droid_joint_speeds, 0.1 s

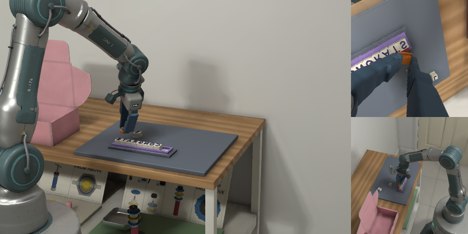R joints 31 12 117 25 47 8, 472 -178 80, 26 21 -94, 78 53 33, 15. Torso joints 68. Base. Camera -1210 -671 739, 92 18 -34, 18 -98 -2

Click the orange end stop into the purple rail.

[0.50, -0.08, 0.10, -0.12, -0.38, 1.02, 0.86, 0.000, 0.000, 0.000, 0.00]
